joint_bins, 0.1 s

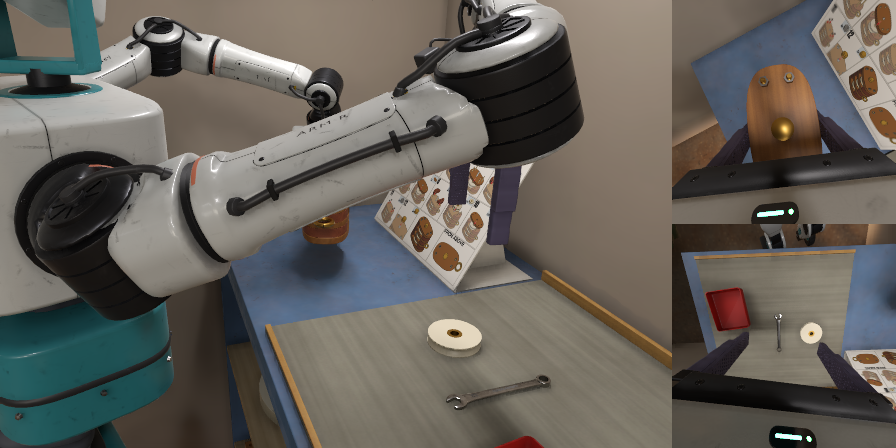R joints 120 40 -102 83 -68 100 -108, 501 -240 295, 0 0 -100, 50 87 0, 128. L joints 112 22 -121 75 -87 77 99, 615 231 161, 24 29 -93, 77 -64 0, 99. Torso joints 389. Base. Camera -59 -652 552, 58 72 -38, 79 -62 1

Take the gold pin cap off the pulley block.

128 128 128 128 128 128 128 255 130 130 130 140 125 124 121 178 128 128 128 128
